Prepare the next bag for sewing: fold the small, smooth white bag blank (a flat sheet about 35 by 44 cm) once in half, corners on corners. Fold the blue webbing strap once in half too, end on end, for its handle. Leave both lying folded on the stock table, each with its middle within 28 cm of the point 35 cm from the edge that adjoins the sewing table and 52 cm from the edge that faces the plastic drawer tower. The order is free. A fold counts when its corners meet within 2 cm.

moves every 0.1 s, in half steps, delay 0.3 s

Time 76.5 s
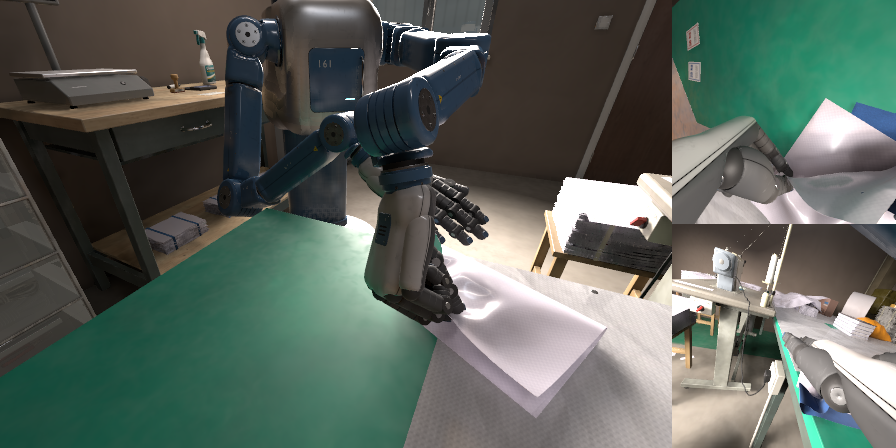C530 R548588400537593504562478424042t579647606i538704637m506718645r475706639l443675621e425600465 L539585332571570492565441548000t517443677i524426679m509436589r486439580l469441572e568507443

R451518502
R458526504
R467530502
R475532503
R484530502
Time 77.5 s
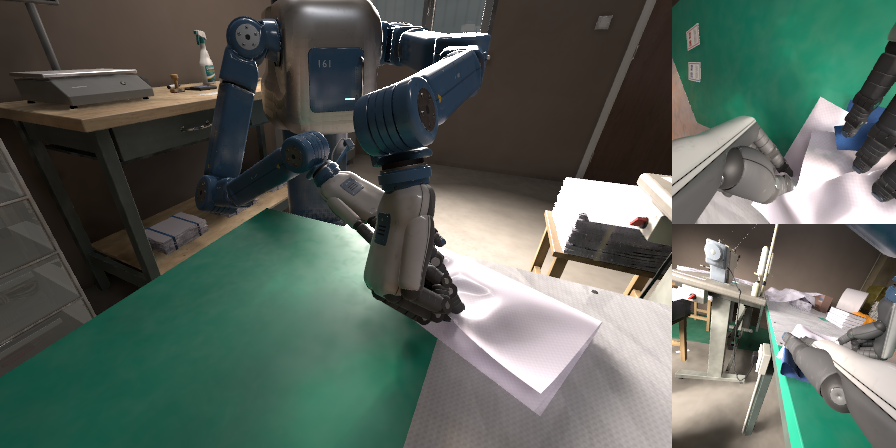C530 R528598396538592503561478424042t579647606i538704637m506718645r476707638l443675621e405600473 L539585332571570492565441548000t517443677i524426679m509436589r486439580l469441572e568507444

Rr497496505
Rr497495506
Rr497495506
Rr498495506
Rr499495506
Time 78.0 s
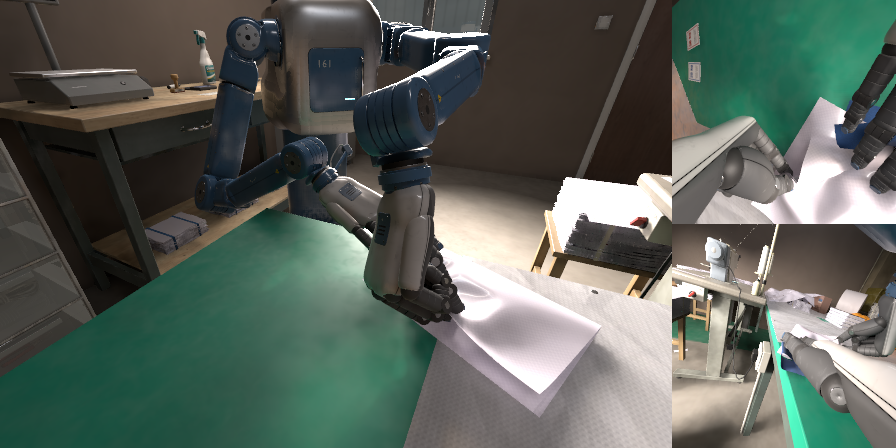C530 R528600395538592502561476424042t579647606i538704637m506718645r476708635l443675621e404601475 L539585332571570492565441548000t517443677i524426679m509436589r486439580l469441572e568507444

Rr499494507l500499500 L503496503
hold
hold
Rr499494507
hold
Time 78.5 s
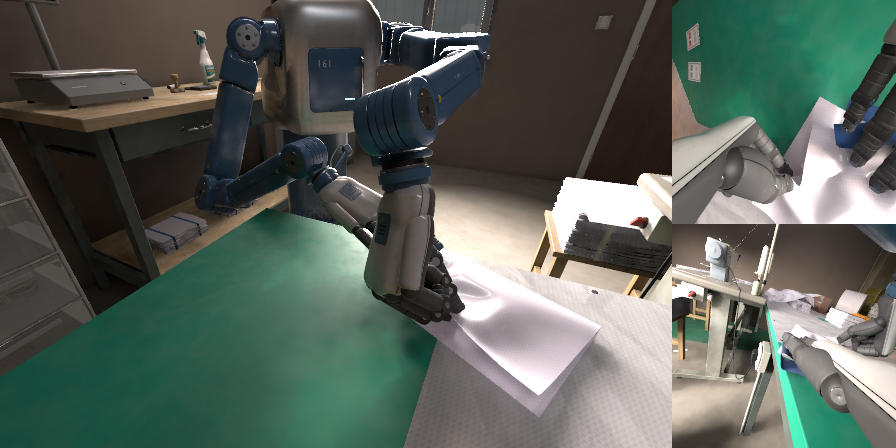C530 R528600395538592502561476424042t579647606i538704637m506718645r474707637l443675621e404601474 L539584332571570492565440548000t517443677i524426679m509436589r486439580l469441572e568507444

hold
Rr500494507
hold
R501500504r500493507
R501494504
R501490504
R500488504r500495505
R493488509r501496503
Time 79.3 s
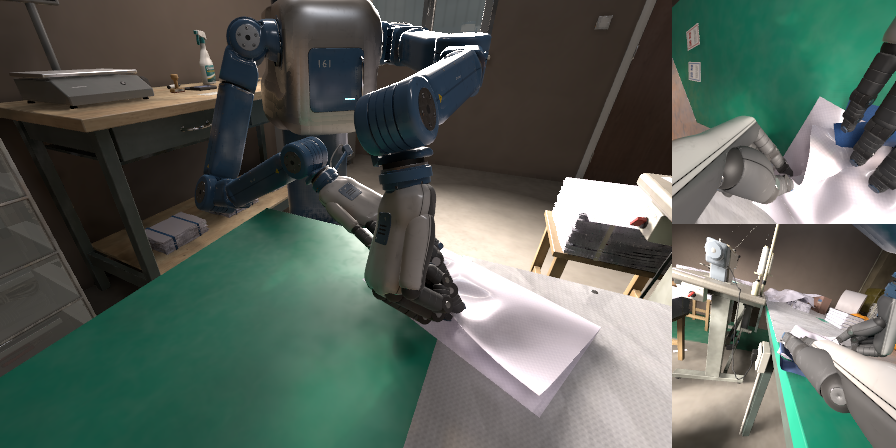C530 R528600395538592501560476424042t579647606i538704637m506718645r475706638l443674621e404601474 L539584332571570492565441548000t517443677i524426679m509436589r486439580l469441572e569507444

R486490514r501498502
R481494516r501500500
R481498516r501502499
R484500515r500502498
R490500513r500502498
